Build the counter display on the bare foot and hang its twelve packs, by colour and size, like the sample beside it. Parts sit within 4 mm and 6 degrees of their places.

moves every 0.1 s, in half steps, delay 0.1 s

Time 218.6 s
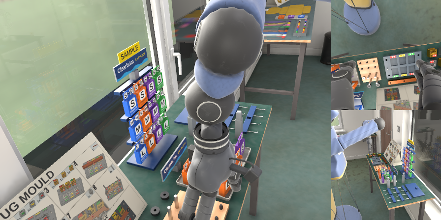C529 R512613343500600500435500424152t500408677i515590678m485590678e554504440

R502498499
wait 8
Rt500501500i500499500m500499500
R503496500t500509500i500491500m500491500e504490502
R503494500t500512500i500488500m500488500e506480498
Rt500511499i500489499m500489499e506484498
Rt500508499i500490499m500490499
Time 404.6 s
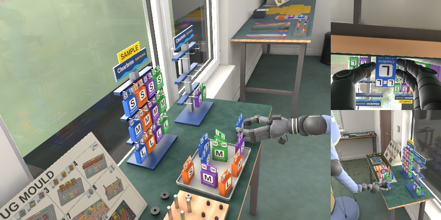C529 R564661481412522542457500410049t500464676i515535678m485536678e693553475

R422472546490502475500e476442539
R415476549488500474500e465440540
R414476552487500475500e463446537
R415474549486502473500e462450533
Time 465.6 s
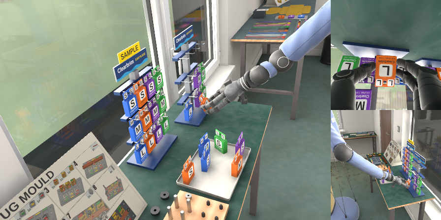C529 R535651519425559529464501407049t500464676i515536678m485535678e679523492

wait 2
R488492504498496501500
R476490508497492502500
R476494508497494502500
R482500506
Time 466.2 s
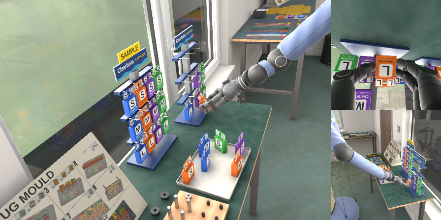C529 R533651520423559526467499406049t500464676i515536678m485535678e678523492

R486502505501500502500
R489502505502500503500
R494500502
hold
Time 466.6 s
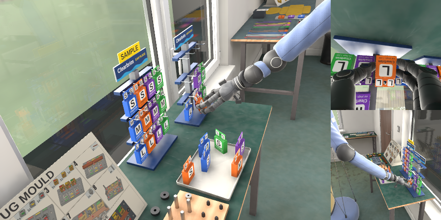C529 R529652522422558525468499405049t500464676i515536678m485535678e675525492

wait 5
Rt500504499i500497499m500496499
Rt500501500i500499500m500499500
Rt500498500i500502500m500502500
Rt500497500i500503500m500503500
Rt500496500i500504500m500504500
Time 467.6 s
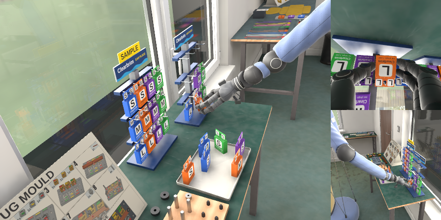C529 R529652522422557525468499405052t500462677i515537678m485537678e675526491

Rt500496500i500504500m500504500
hold
Ri500501500
R511496492
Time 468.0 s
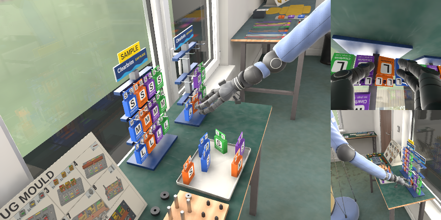C529 R529652522422557525468499405060t500458677i515541678m485541678e675526491

R532496482501500502500
R535492480504500502500t500509500i500492500m500491500e523496498
R521486488510500503500t500512500i500488500m500487500e512498499
R501482494511500505500t500512500i500488500m500487500
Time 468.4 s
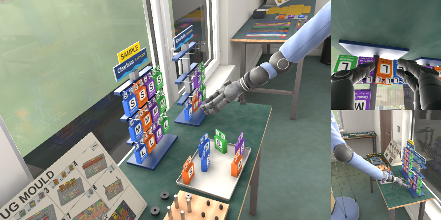C529 R534651519421556527468500405052t500462677i515537678m485537679e679525491

R496486498512500506500t500512500i500488500m500487500
R494484499512500506500t500512500i500488500m500489500
R496482498512500506500t500503499i500497499m500497499
R496482498514500505500t500502500i500497500m500496500
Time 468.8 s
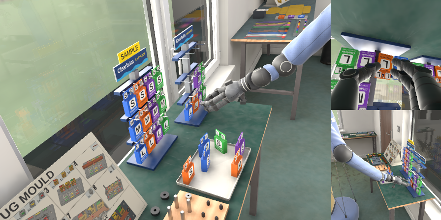C529 R533648519419550531468507406022t500477677i515523678m485522679e680525491

R496482498514498505500t500502500i500499500m500498500
R494484499511498505500t500506499i500496499m500495499
R493486500511500505500t500501500i500499500m500499500
R488486501508500504500t500502499i500497499m500497499
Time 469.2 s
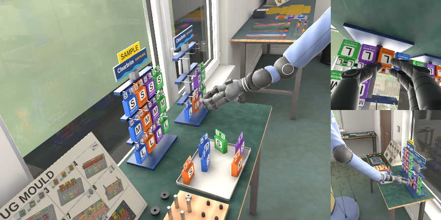C529 R532645520417545534469514406017t500480676i515520678m485519678e680527490

R484490505505500504500t500500501i500498501m500500501
R481494508t500502500i500499500m500499500
R481498508t500504499i500498499m500497499
R481496508t500499500i500499500m500501500
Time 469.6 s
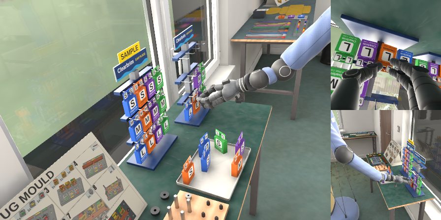C529 R529644521417542536468517407015t500481676i515519678m485518678e678528490

R480494507m500501500e477502502
R486494505i500501501
R494496502
hold
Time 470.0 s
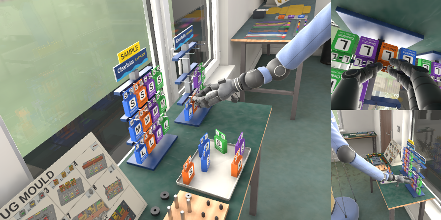C529 R525644523417542536468517407015t500480676i515518678m485518678e674529490

hold
hold
hold
hold
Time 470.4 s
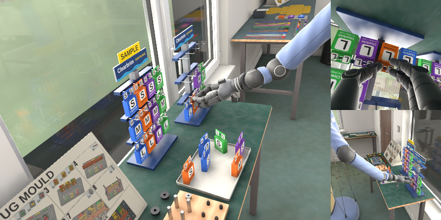C529 R525644523417542536468517407016t500480676i515519678m485518678e674529490

hold
hold
hold
hold
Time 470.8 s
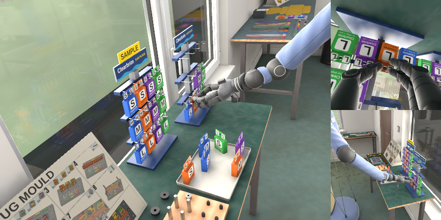C529 R525644523417542536468517407016t500480676i515519678m485518678e674529490

R530496481t500496500i500504500m500504500
R556496462500498497500t500499500i500501500m500501500
R545490443503484483500
R512480427504470468500t500502500
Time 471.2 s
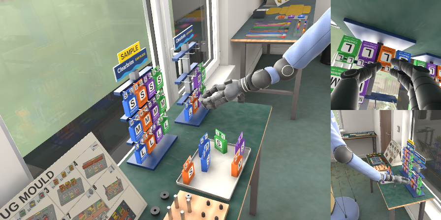C529 R533644518417544534470518406020t500478676i515520678m485520678e679527490

R489476419502464459500i500499500e486426525
R479478416500460453500e466430525
R473476418501458450500e448436523
R476476419502458452500e426440521
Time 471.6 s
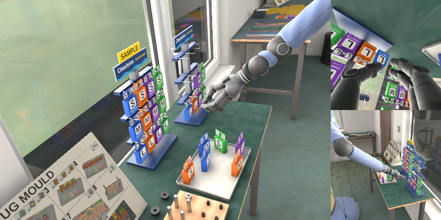C529 R531641501427567515503524403017t500480676i515519678m485519678e679514495

R476476419502458452500
R476476419503458449500
R475476417503458449500
R474476416503458449500
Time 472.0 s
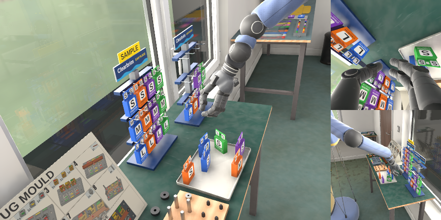C529 R527637483452588498540520410017t500480676i515519678m485519678e661502498

R472478417503458449500e332464486
R471478419504460450500e335490473
R475482422505462452500e339504461
R479486426503466456500e337492452
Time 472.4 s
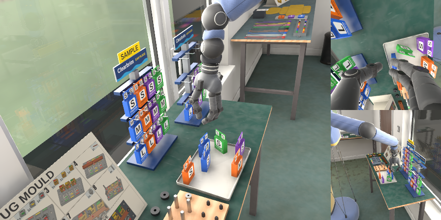C529 R523634466487599491569503427017t500480676i515519678m485519678e630496495

R481502442503474466500e362496452
R487524465502484479500
R497528482502492489500
hold
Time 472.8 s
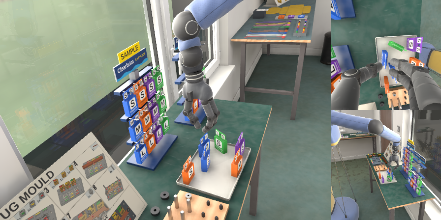C529 R520637456509599492579488440017t500480676i515519678m485519678e605496487

hold
hold
hold
hold
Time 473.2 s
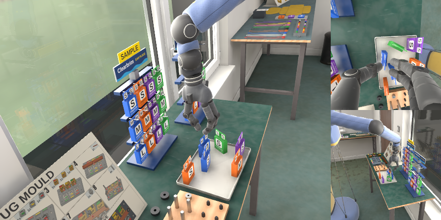C529 R520637456510599493579488440017t500480676i515519678m485519678e602497485

hold
hold
hold
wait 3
R503518498500502500500
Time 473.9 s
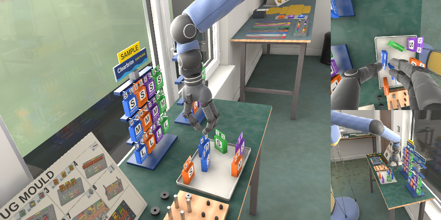C529 R520637456510599493579488440017t500480676i515519678m485519678e602497485

R506538498
R505544496
R500536497
R500518497
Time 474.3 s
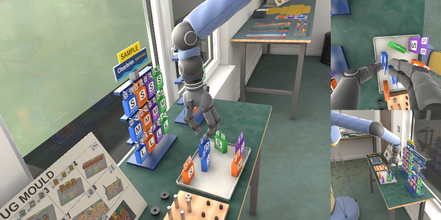C529 R521644456510599492579487440017t500480676i515519678m485519678e601501484

R502504496
hold
R500496497t500503500i500496500m500496500
Rt500504500i500495500
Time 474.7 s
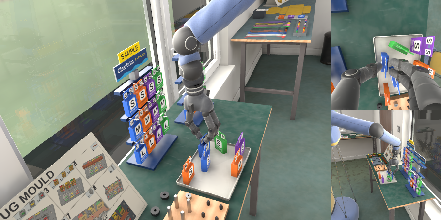C529 R521647456510599492579488440017t500480676i515519678m485519678e601503484

Rt500504500i500495500m500495500
Rt500504500i500495500m500495500
Rt500504500i500495500m500495500
Rt500504500i500495500m500495500
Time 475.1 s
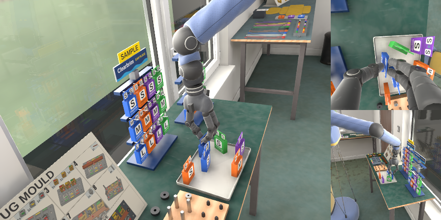C529 R521647456510599493579488440007t500484676i515514678m485514678e601503484

Rt500504500i500495500m500495500
Rt500504500i500496500m500495500
Rt500502499i500498499m500499499
R500498497t500504498i500497498m500497498
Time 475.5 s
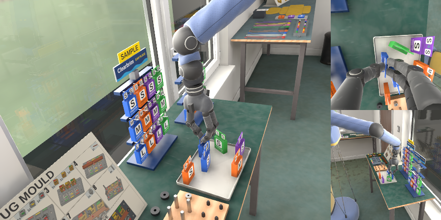C529 R521647456510599493579488440000t500488677i515510679m485510679e601503484

R500494497t500507496i500495497m500495497
R500468497
R500438497t500507497i500494498m500494498
R500416497e508452511
